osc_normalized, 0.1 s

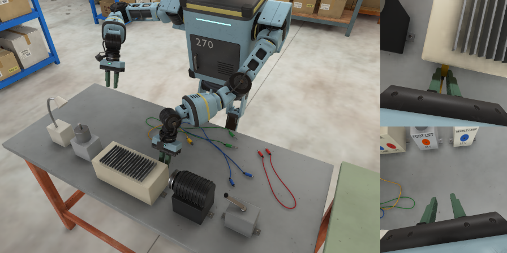R 419 -395 177, 41 7 -91, 17 -98 0, 32. L 647 56 56, 34 0 -94, 0 -100 0, 14. Base. Camera 1232 526 911, -65 -38 -66, -49 87 -1

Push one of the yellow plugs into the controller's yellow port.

[0.000, 0.000, 0.000, 0.000, 0.000, 0.000, 0.41, 0.012, 0.000, -0.001, 0.000, 0.000, 0.000, 0.99, 0.000, 0.000, 0.000]
